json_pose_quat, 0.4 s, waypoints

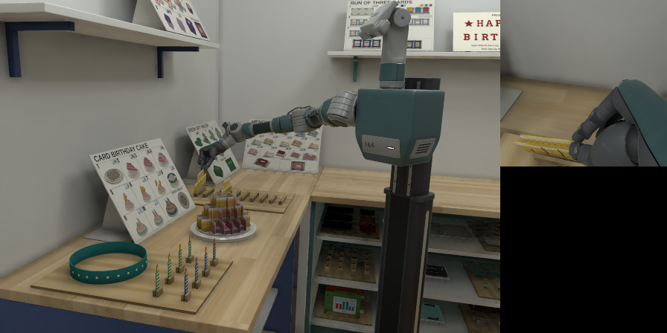R 243 -778 117, 51 35 -79, 56 -83 0, 0, tips 15 37 125, 17 49 125, 6 44 71, -10 40 63, -21 39 57. Base. Camera 1180 802 504, -59 -78 -20, -80 60 2
{"arm": {"position": [0.243, -0.778, 0.117], "rotation": [0.097, -0.905, -0.275, -0.311], "gripper": 0.000, "thumb": [0.015, 0.037, 0.125], "index": [0.017, 0.049, 0.125], "middle": [0.006, 0.044, 0.071], "ring": [-0.010, 0.040, 0.063], "little": [-0.021, 0.039, 0.057]}, "base": [0.000, 0.000, 0.000]}

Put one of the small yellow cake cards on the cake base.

{"arm": {"position": [0.270, -0.730, 0.137], "rotation": [0.147, -0.857, -0.396, -0.295], "thumb": [0.016, 0.043, 0.123], "index": [0.017, 0.047, 0.124], "middle": [0.006, 0.044, 0.070], "ring": [-0.010, 0.040, 0.061], "little": [-0.021, 0.040, 0.055]}}
